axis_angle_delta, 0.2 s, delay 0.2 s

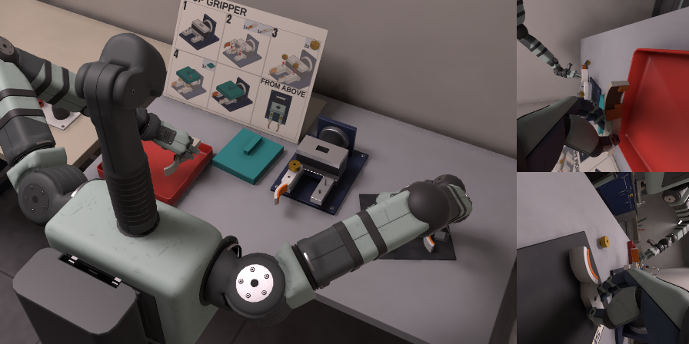R 539 -285 20, 38 21 -90, -46 89 2, 19, tips 13 21 105, 20 53 106, 6 53 105, -9 34 51. L 456 201 76, 58 0 -81, 0 100 0, 19, tips 13 -22 104, 20 -54 105, 5 -54 105, -9 -36 47. Base. Camera -416 -481 1173, 60 33 -73, 48 -88 -1

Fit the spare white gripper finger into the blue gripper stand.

right position: 0.0 0.0 -0.1; rotation: -0.70 -0.46 -0.54 0.1; gripper: 0.4; thumb: 0.1 1.6 -0.4; index: -0.1 -0.9 -0.3; middle: -0.1 -0.7 -0.3; ring: 0.0 0.0 -0.3
left position: -0.9 5.7 -3.6; rotation: 0.86 0.40 0.32 0.3; gripper: 0.4; thumb: 0.1 -1.7 -0.5; index: -0.1 0.8 -0.2; middle: -0.1 0.9 -0.4; ring: 0.0 0.0 0.0
base: 0.0 0.0 0.0
